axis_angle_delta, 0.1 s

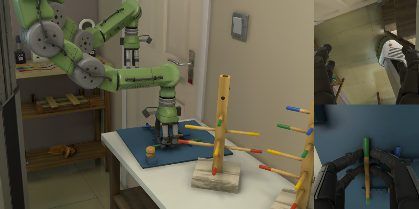R 477 39 30, 0 -1 -100, -34 94 -1, 14, tips 18 -15 146, 18 15 147, -18 15 147, -18 -15 147. L 332 478 187, 0 0 -100, 13 -99 0, 126, tips 18 74 147, 18 -74 147, -18 -74 147, -18 74 147. Base. Camera 414 -1392 712, 2 94 -35, 100 -1 3

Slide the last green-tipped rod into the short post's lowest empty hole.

right position: -0.1 -0.1 -0.2; rotation: 0.50 -0.77 0.39 0.1; gripper: 1.4; thumb: 0.0 0.0 0.0; index: 0.0 0.0 0.0; middle: 0.0 0.0 0.0; ring: 0.0 0.0 0.0
left position: 0.0 0.0 0.0
